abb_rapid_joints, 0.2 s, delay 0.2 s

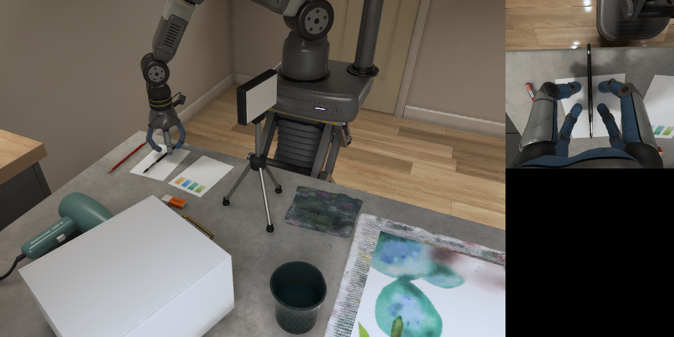R joints 46 55 95 -1 30 -89, 304 -291 22, -1 0 -100, 72 69 -1, 38, tips 0 -26 123, 25 0 123, 0 25 123, -25 0 123. Torso joints 249. Camera 1030 334 625, -72 -36 -59, -44 90 -1
MoveAbsJ [45.5,55.0,95.3,-0.5,30.0,-88.7], vmax, fine, tool0;
g_MoveTo 37.7;
Set_thumb [0.0,-25.7,123.2];
Set_index [25.4,0.0,123.2];
Set_middle [0.0,25.4,123.2];
Set_ring [-25.4,0.0,123.2];
Set_torso [248.9];

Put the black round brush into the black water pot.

MoveAbsJ [45.7,56.8,94.5,-0.6,29.0,-88.8], vmax, fine, tool0;
Set_thumb [0.0,-25.9,123.2];
Set_index [25.7,0.0,123.3];
Set_middle [0.0,25.7,123.3];
Set_ring [-25.8,0.0,123.3];
